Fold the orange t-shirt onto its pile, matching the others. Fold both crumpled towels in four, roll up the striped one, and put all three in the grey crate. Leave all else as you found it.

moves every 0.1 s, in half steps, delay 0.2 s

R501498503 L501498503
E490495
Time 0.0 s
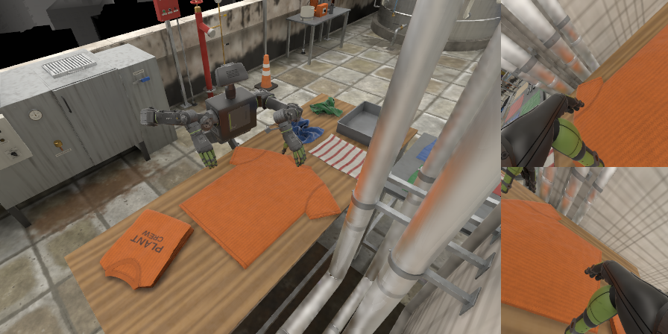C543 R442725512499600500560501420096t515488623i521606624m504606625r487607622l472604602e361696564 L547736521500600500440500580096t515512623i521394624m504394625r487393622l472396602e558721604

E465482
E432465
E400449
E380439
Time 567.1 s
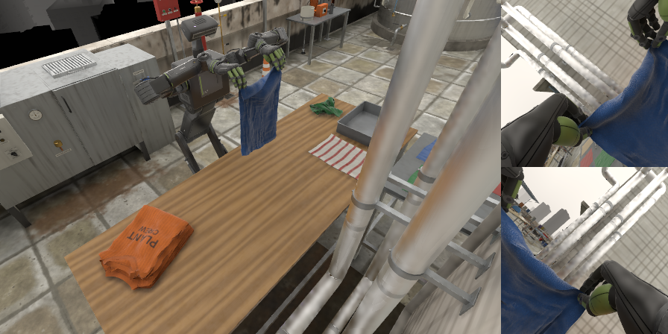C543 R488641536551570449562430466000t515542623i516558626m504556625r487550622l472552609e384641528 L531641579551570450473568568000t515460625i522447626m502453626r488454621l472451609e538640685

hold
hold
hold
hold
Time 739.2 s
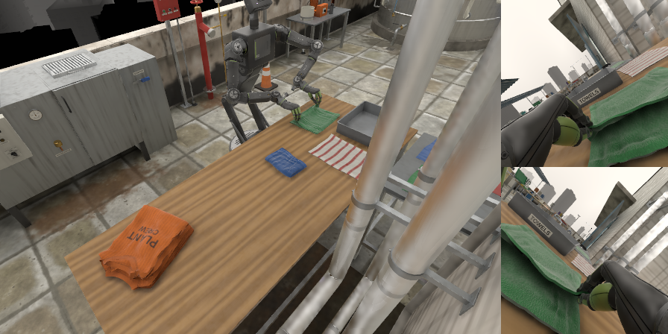C543 R574763657540583460566444450000t513540626i521552626m505552626r488547621l472549609e463729674 L614763702540582460435556551000t514461625i522449626m504447626r488453622l472451609e616694785

R490510510 L487508513
R486512511 L486510517
R484512513 L483512520
R486512511 L483512517499500501500
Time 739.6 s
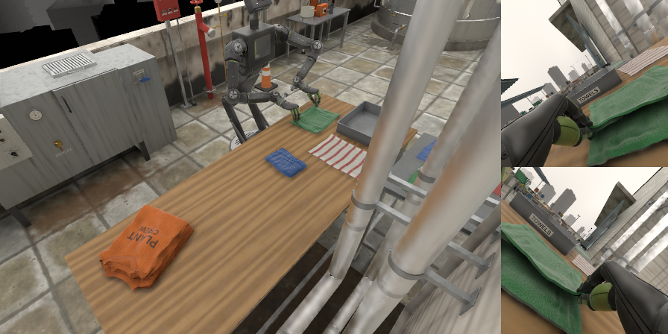C543 R572765658540583460566444450000t513540626i521552626m505552626r488547621l472549609e461730675 L613765704540582460435556551000t514461625i522449626m504447626r488453622l472451609e615696785

R489510508 L486510514
R492506506 L490506510
L494502506
hold
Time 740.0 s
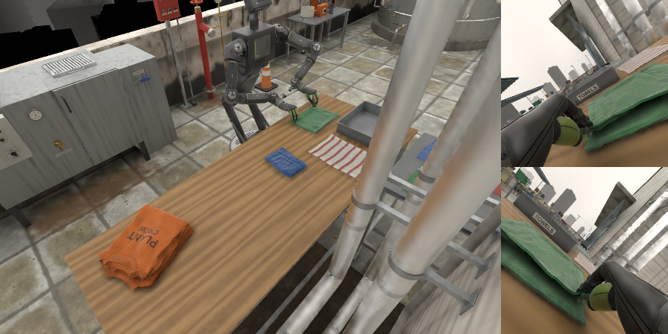C543 R570767660540582460566444450000t513540626i521552626m505552626r488547621l472549609e459731677 L609767707540583460435556551000t514461625i522449626m504447626r488453622l472451609e615699786

R499498501
hold
Rt506536483
Rt505526489i498487495m499494496r500504501l500504501 Lt504475489i497512495m500506496r500496500l499496500
Rt503506496i499501498m499505498r500511501l499510501 Lt502494496i499498499m500496498r499487501l499489501
Rt503491499i500511499m500511499r500514501l500514501 Lt502508499i499488500m500489499r500485500l500482501
Rt503489499i501508498m501511499r500509499l500511500 Lt502511499i500486500m501490499l501487500
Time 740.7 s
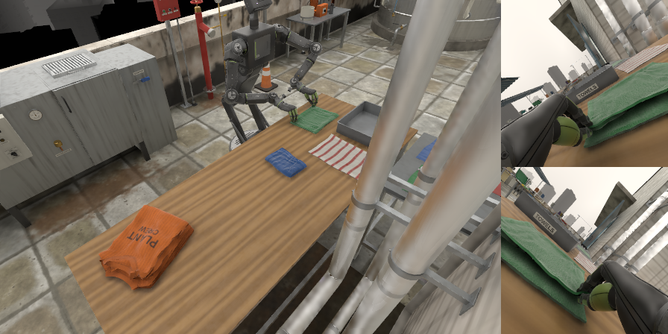C543 R569768660540583460566444450000t512540626i520552626m504553626r487549622l472551609e459731677 L609768707540583460435556551000t513461625i521448626m503446626r488450622l472449609e615699786

Rt502487500i501512500m500509500r500508499 Lt501511500i500488499m500492500r500493499l501494499
Rt500495500i500506500m500503500r500505500l501505499 Lt500505500i500496499m500497500r500497500l501498499
Ri500502500 Lt500501501
Rt500501500i500499500 Li500501500m500501500
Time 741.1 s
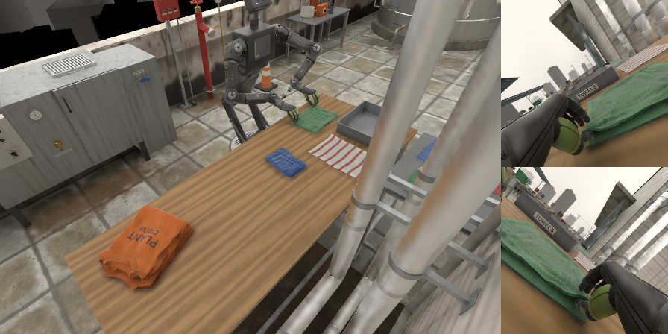C543 R569768660540583460566444450018t515530624i521562625m504564625r487561621l472564610e459731677 L609768707540583460435556551020t515470624i521435626m504436625r487437622l472434610e615699786

hold
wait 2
Rt500498500i500502500m500501500r500502500l500501500 Lt500501499i500499500m500498500r500498500l500498500
R499496501 L499496501
R496494504t500493500i500507500m500507500r500507500l500507500 L499494504t500506500i500494500m500494500r500494500l500494500
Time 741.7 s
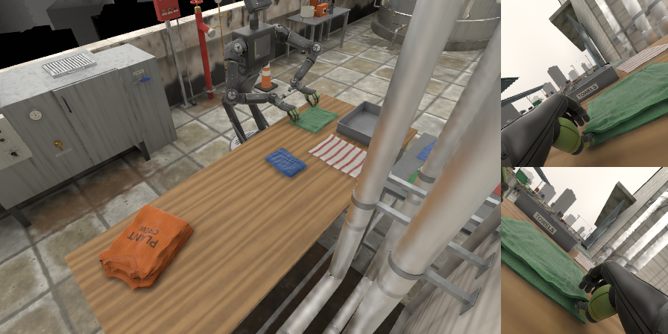C543 R569768660540583460566444450021t515529624i521565625m504565625r487565622l473567609e459731677 L609768707540583460435556551021t515471625i521435625m504435625r487435622l473432609e615699786

R487490507t500493500i500507500m500507500r500507500l500507500e493490493 L496490510t500507500i500493500m500493500r500493500l500493500e503492500
R480490511m500506500l500506500 L492490517t500506500r500494500
R476486513t500495500i500504500m500505500r500504500l500504500 L490488521t500505500i500495500m500495500r500495500l500495500
R475484508t500495500i500505500m500505500r500505500l500505500 L494486523t500506500i500495500m500495500r500495500l500495500
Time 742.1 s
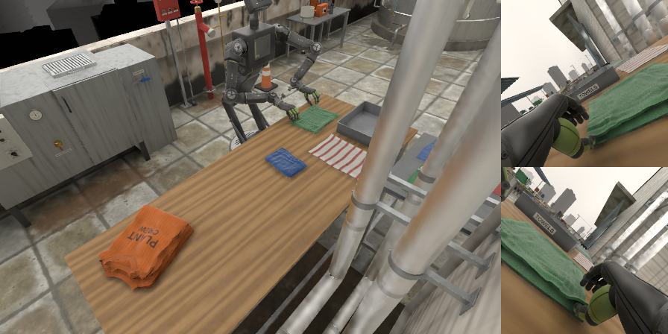C543 R567766661540583460566444450035t515522624i521572625m504572625r487573622l473575609e457729676 L608766709540582460435556551035t515478624i521428625m504428625r487428622l473425609e615698787

R482480504 L497480520
R487480501t500497500m500502500r500503500l500503500 L500478514i500497500r500497500
R490478499m500501500 L503478508m500499500
R493476496t500498500i500501500m500501500r500501500l500501500 L503478506t500501500m500499500l500499500
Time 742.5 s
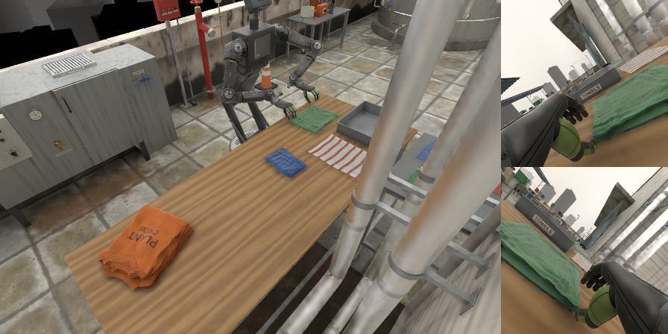C543 R563763662540583460566444450045t515517624i521577625m504577625r487578622l472579609e453728675 L608763713540583460435556551045t515483624i521423625m504423625r487423622l473421609e617696791

R494474497m500501500l500501500 L503476506m500499500e506482503
R496474499i500502500m500502500r500501500l500501500 L503474506t500502500i500499500m500498500r500499500l500498500
R496472499t500499500m500501500r500501500l500501500 L503472506m500499500
R496472499m500501500r500501500l500501500 L501472504i500499500m500499500r500499500
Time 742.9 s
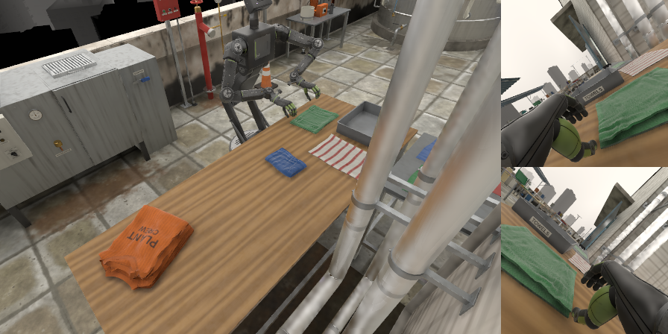C543 R562758662540583460566444450048t515515624i521578625m504578625r487578622l472581609e452726674 L609759714540583460435556551047t515484624i521422625m504422625r487422622l473420609e618693792

R497476500r500501500 L500476503r500499500
R499482499 L500482503
L500490503
R499496501
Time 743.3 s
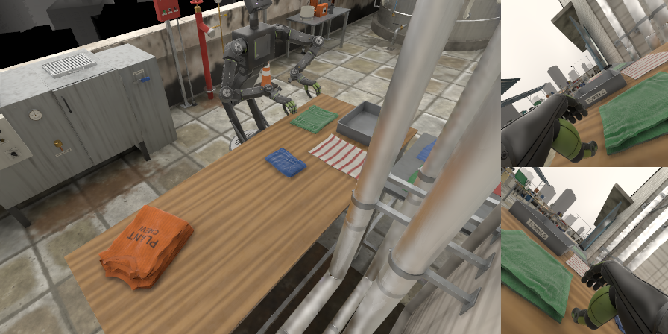C543 R561754661540583460566444450049t515515624i521579625m504579625r487579622l472581609e451724672 L609754714540583460435556551049t515485624i521421625m504421625r487421622l473418609e619690794

hold
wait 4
R501498501
hold
hold
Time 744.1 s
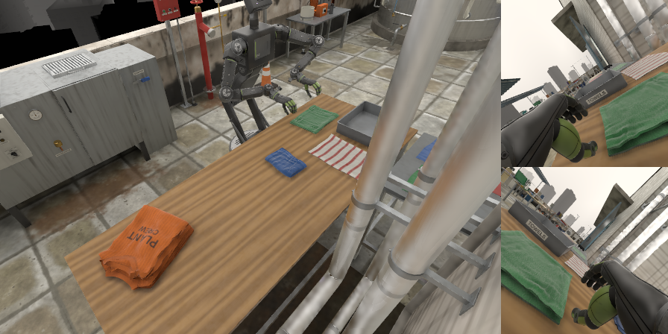C543 R562753661540583460566444450049t515515624i521579625m504579625r487580622l472582609e452724672 L609753714540583460435556551049t515485624i521421625m504421625r487420622l473418609e619690794

hold
B503498500
B512493500
L500498497 B525486500
B536479500
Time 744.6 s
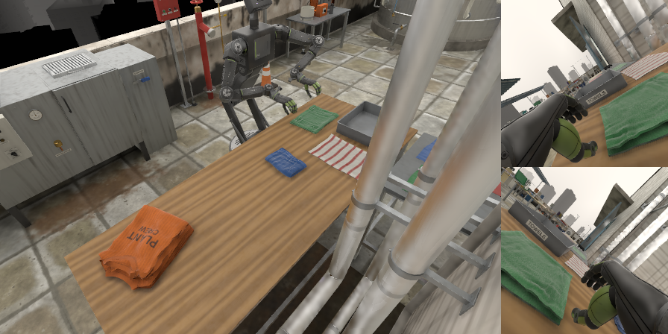C543 R562753661540582460566444450049t515515624i521579625m504579625r487580622l472582609e452724671 L609753714540582460435556551049t515485624i521421625m504421625r487420622l473418609e619690794

B544475501
B548473501
B547474500
B541477500
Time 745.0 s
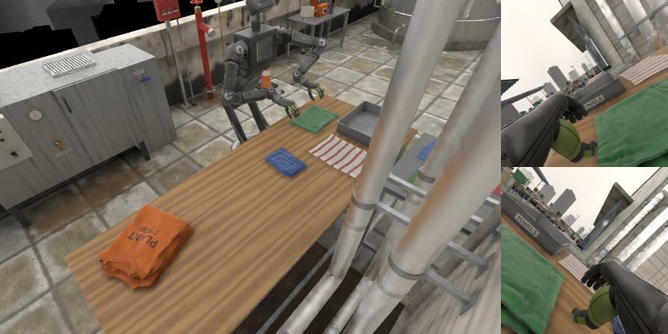C543 R567753642540583460566444450049t515515624i521579625m504579625r487580622l472582609e458724649 L614753695540583460435556551049t515485624i521421625m504421625r487420622l473418609e625690772

B531482500
B519488500
B507495500
R497494508
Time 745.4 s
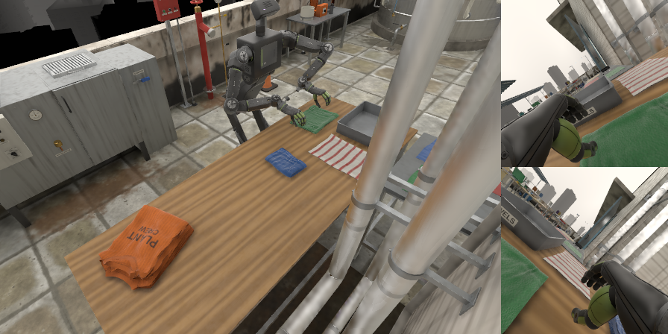C543 R572753623540583461566444450049t515515624i521579625m504579625r487580622l472582609e462724633 L620753676540583460435556551049t515485624i521421625m504421625r487420622l473418609e630690756

hold
hold
hold
L501500496
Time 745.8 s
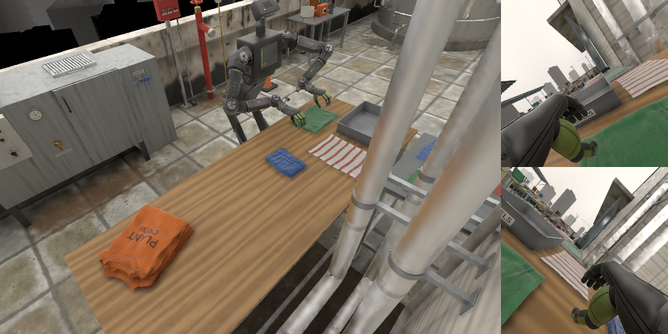C543 R572752624540582460566444451049t515515624i521579625m504579625r487580622l472582609e462724633 L619752677540582460435556551049t515485624i521421625m504421625r487420622l473418609e630690756

hold
hold
hold
hold
